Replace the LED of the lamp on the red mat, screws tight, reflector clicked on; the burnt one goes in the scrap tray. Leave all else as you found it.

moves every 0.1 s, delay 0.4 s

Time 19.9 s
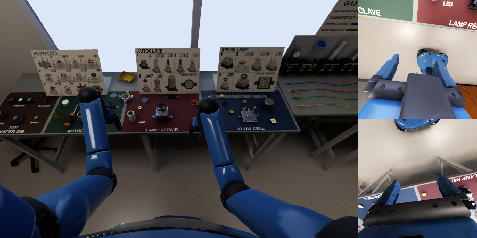C555 R528682356500600500400500506094e546644281 L416677365500600500600500494094e436642291

hold
B502503499
B506510495
B511521490
B517531485
L495503503 B522539481
B526546478
B529551475
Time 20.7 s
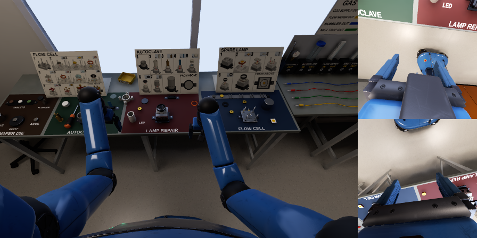C555 R527682356500600500400500506094e545644281 L415677365500600500600500494094e435642291

B531554473
B532556473
B532555473
B530552474
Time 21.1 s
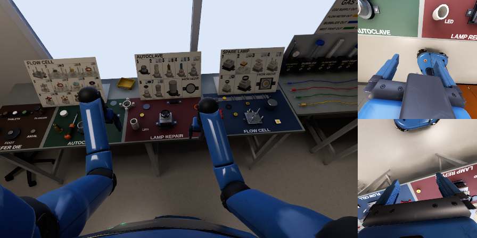C555 R528682356500600500400500506094e548644280 L416677365500600500600500494094e439642289

B527547476
B523542480
B519534484
B514525488
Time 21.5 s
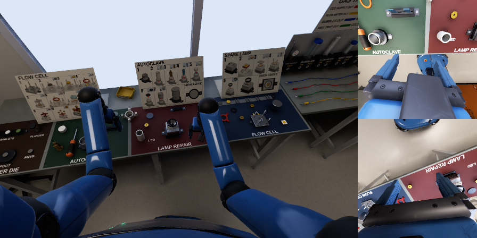C555 R528682356500600500400500506094e548644279 L416677365500600500600500494094e439642289

B508514492
hold
hold
hold
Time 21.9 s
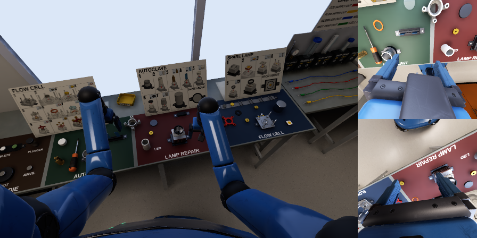C555 R528682356501600500400501506094e548644279 L417678365500600500600500494094e439642289

hold
hold
hold
hold
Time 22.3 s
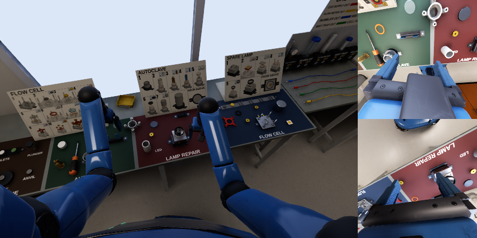C555 R527682356500600500400500506094e545644281 L416677365500600500600500494094e436642291

hold
hold
R496501503500498500500 L494501496500499500496
R488503508500496500493 L483505493500498500487
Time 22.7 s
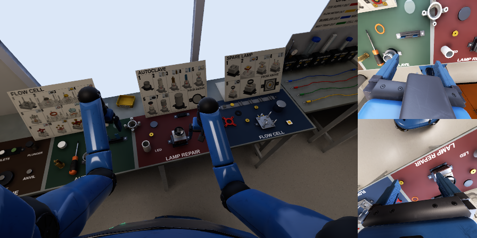C555 R528682356500600500400500506094e546644280 L416677365500600500600500494094e437642291

R479505514500494500500 L470511490500496500500
R472507519500492500487 L460514488500495500478
R467508523500490500500 L455516485500495500500
R465508524500489500482 L453516484500495500490
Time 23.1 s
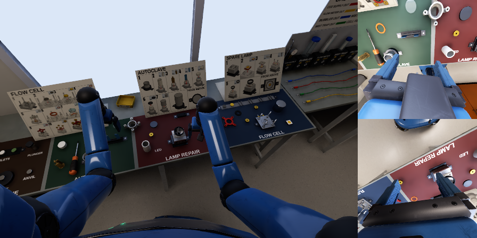C555 R526683357500600500400500504094e545644282 L414678364500600500600500495094e435642291

R467508522501489501500 L453515483500494500500
R472507520501490501500 L454515483500494501490
R479505515500493501500 L454515483500494501500
R486503510500496500500 L454515484500494501493
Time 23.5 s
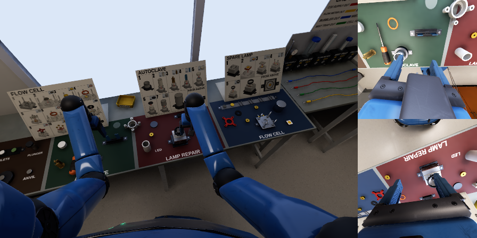C555 R514686366500600500400500491077e540639289 L397684358500600500600500502065e431642288

R493501505501498500500 L455517484500495501500
R499500501501499500497 L458519485500495501496
R501500499500500501497 L467526488500496500500
L478531492501497500500
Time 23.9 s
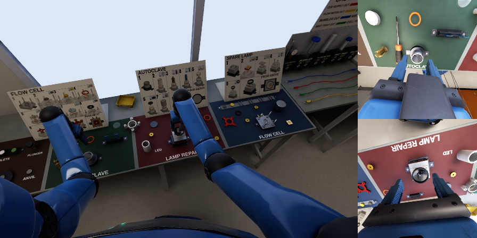C555 R502689374500600499402500478076e533631299 L376691351500600500599500511045e423641287

R501499500500500500500 L489527496
L497520500500500501500
L501511501
R500500500 L501503500500500501500
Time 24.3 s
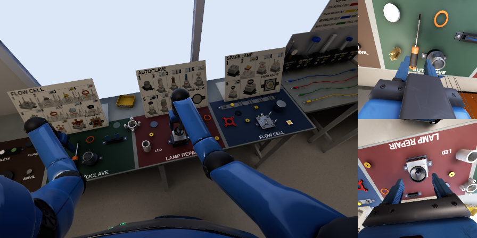C555 R502689374499600500403499477073e532629301 L359702345501600500598499518041e414638287

L500499500
hold
hold
hold
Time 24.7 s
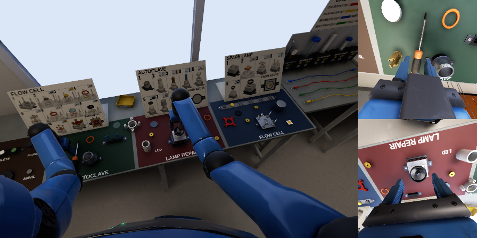C555 R502689374500600500403500477073e532629300 L357709345500600500598500519041e412636288

R499507500
R498514500
R499519499
R499522499
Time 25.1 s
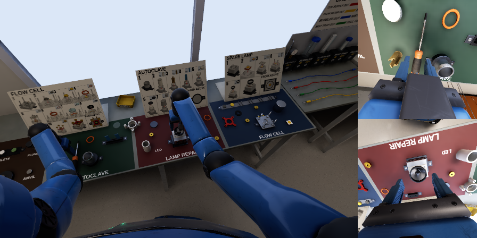C555 R501689375500600500403500477073e532629301 L357709345500600500598500519041e412636288

R500520500
R500515500
R500508500
hold
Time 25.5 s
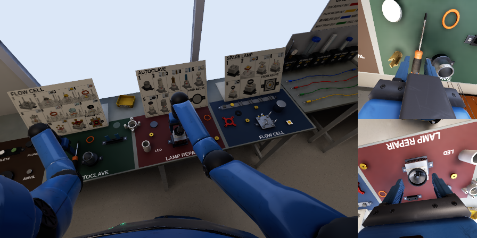C555 R501696374500600500403500477073e532629301 L357709345500600500598500519041e412636288

hold
R500499499500500500460
R501500499500500500460
R501500500500500500460
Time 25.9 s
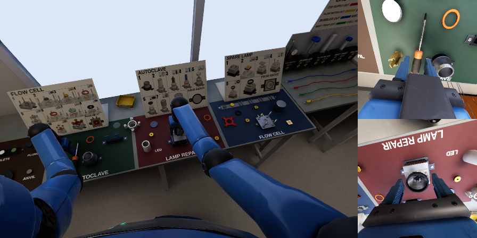C555 R501702375500600500403500477073e531628302 L357709345500600500598500519041e412636288

R500500500500500500460
R500500500500500500460
R500499500501500500490
R500499500500500500490
R500499500500500500490
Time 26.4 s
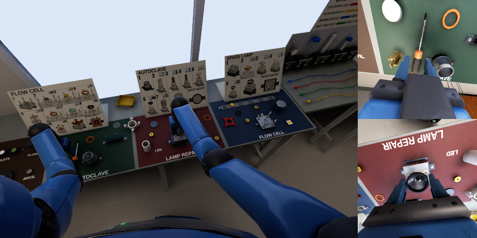C555 R501702374500600500403500477054e531628302 L357709345500600500598500519041e412636288

hold
hold
hold
hold
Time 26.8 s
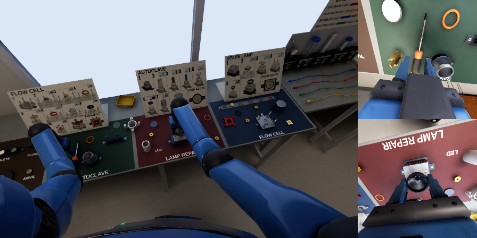C555 R501702374500600500403500477053e531628302 L357709345500600500598500519041e412636288

hold
R500495500
R501488500
R507479500
R516476499
R532484500
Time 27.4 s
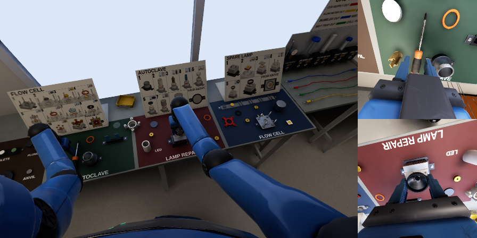C555 R501701374500600500403500477053e531628302 L357709345500600500598500519041e412636288

R546495499
R553500500
R553503500
R547512500
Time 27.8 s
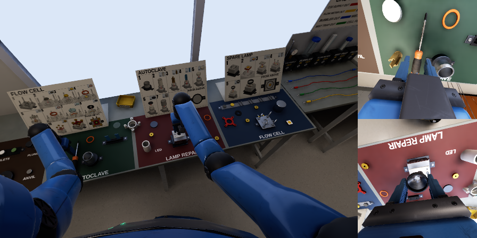C555 R504694374500600501403500477053e534631299 L357709345500600500598500519041e412636288

R538523500
R522533499
R508540500
R501541500
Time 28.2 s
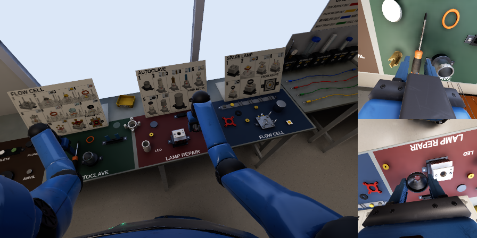C555 R526693374499600500403499477053e543635296 L357709345500600500598500519041e412636288

R500537500
R500528500
R500517501501500500517
R500508500
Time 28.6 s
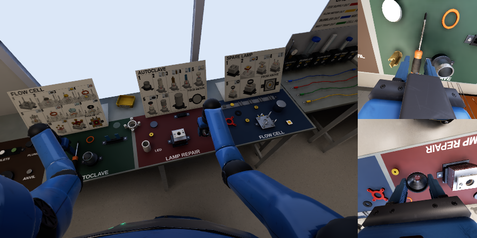C555 R537707374500600500403500477053e547636296 L357709345500600500598500519041e412636288

hold
hold
hold
hold
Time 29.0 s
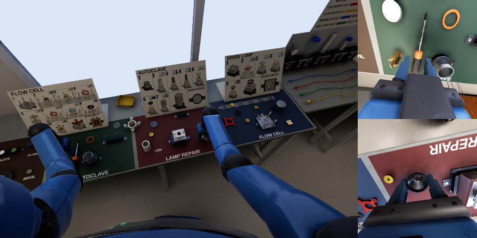C555 R537720374500600500403500477053e547633300 L357709345500600500598500519041e412636288

hold
hold
R500492500 L502508498500499500496
R500483500 L503518496500499500495
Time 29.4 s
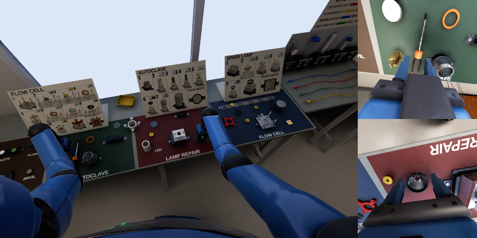C555 R537720374500600501403500477070e547633300 L357709345500600500598500519041e412636288

R500472499 L503524495500499500500
R500464499 L502526496
R500460499 L501524498
R500462499 L500519499501499500464
R500471500 L501510500
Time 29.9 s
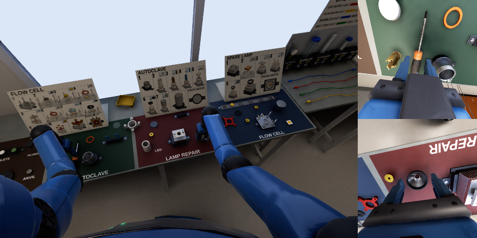C555 R537717374500600501403500477070e547634298 L358713344500600500598500520041e412636288

R500481500 L500505499500500500500
R499490501
hold
hold
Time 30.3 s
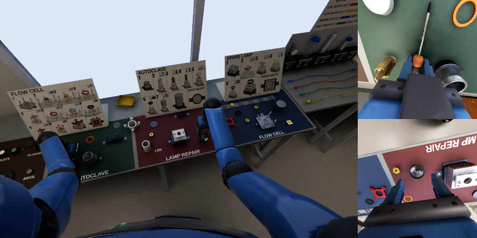C555 R537700374500600501403500477070e548637294 L358723343500600500598500521028e410635290

hold
hold
hold
R498500501
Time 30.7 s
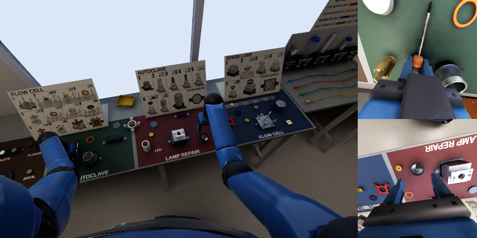C555 R536695374500600501403500477070e547637295 L358723344500600500598500521027e409634291

R497500502
hold
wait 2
R497496500498505501500 L500496499
R495492500496510503497 L500486500
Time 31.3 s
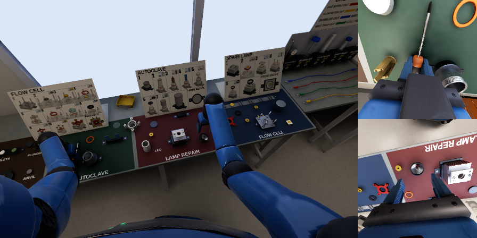C555 R536695375500600501403500477070e547637295 L358723344500600500598500521027e409634291

R493486501493517506500 L499471501
R491481501490523508500 L501461500
R490477501489527509500 L502456499
R489476501488530510495 L504456502500499499500
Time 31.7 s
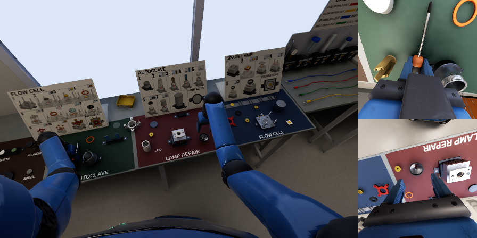C555 R536694374498600499402498482070e547636295 L358722343500600500598500521027e410635290

R488475502487531511500 L513462511500496497500
R487474503487531511497 L524471520500492495500
R487474504488531510500 L533481528500489494500
R487474505488532510497 L539488533501487492500
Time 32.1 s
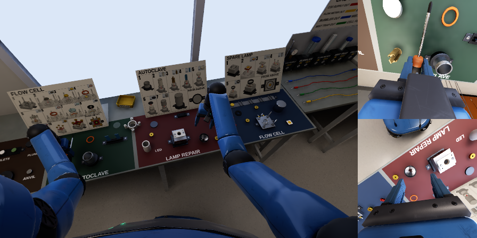C555 R531685375484598487403486520062e548632302 L359705343500600501598500521027e414638286

R487474505487532511500 L541491533501486492500
R488474505487531511500 L543491532501486492500
R488474505488531511500 L544491530500487491500
R488474505488531511495 L545490528500487491500
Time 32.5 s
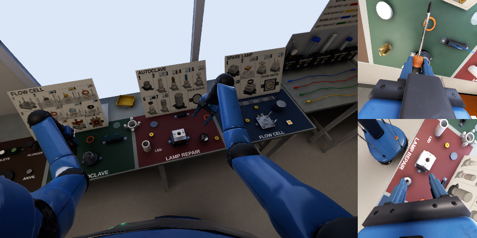C555 R526674376461590483426480565056e552628307 L371694353507600501594493534027e416638289

R489476505488529510500 L546490526499487492500
R491479505490525509500 L547491524498487492500
R493485504493519506500 L548492522498487491500
R496490502495512504500 L549491520497487491500
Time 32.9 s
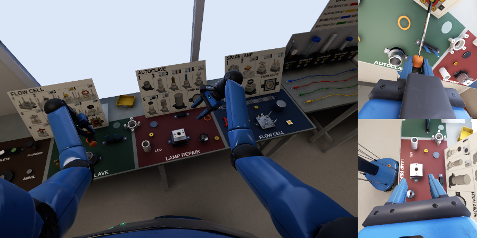C555 R520662379440580491469487594051e554629306 L389690367519598504583482553027e419636295

R498495501498506503500 L549491518496488491500
R500499500499502501500 L550491515496488491500
L551491513495488492500
L552491511494488492500
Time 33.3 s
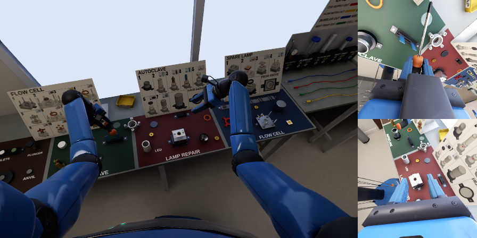C555 R516654381430572503503498600051e556632302 L411687377530595506568474569027e425634300

L552490509494489491500
L552490506494489491500
L552491504493489492500
L553491502492490492500
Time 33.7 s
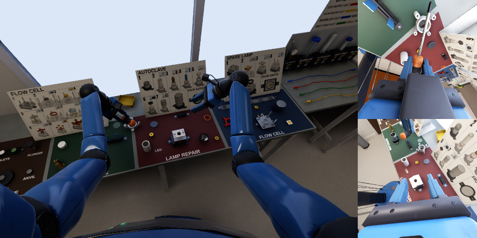C555 R516654381429571504506500600051e556632301 L433683384541591505550473582027e431634304

L553491499491491492500
L552491497491491493500
L552491496491491493500
L552491494491491493500
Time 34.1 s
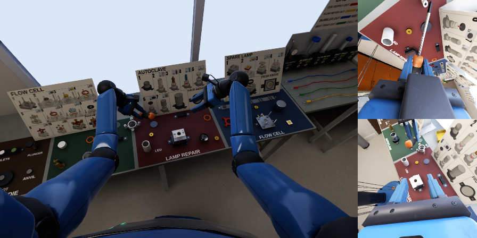C555 R516654381429571504506500600051e556632301 L457679386551586503532477592027e438634305

L549491493491492493500
L545491493491492494500
L534493495493494495500
L522496497496497497500
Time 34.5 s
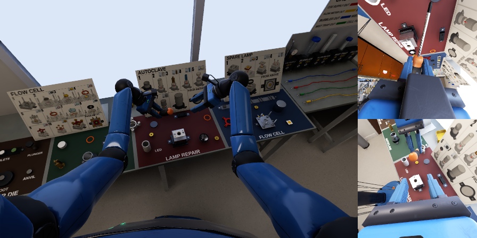C555 R516654381429571504506500600051e556632301 L480675385560580499517488598027e445634306

L510498499498498498500
hold
L499499499
hold
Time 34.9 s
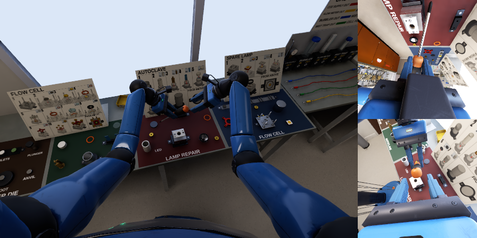C555 R516654381429571504506500600051e556632301 L497672382566575496507499600027e451634305

hold
hold
R501499499
R501499498
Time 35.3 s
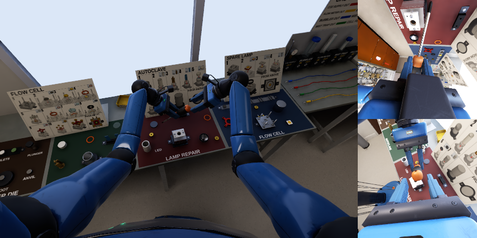C555 R516654381429571504506500600051e556632301 L499672382567574496505500600027e452634305

hold
hold
hold
R495504501
R490509501501500500500
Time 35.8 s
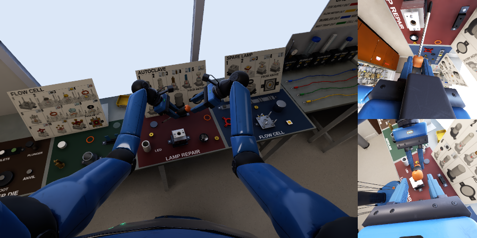C555 R516653381429571504506500600051e556632301 L499672382567574496505500600027e452634305

R485514501
R482517501
R481518501
R482518501
R485515501
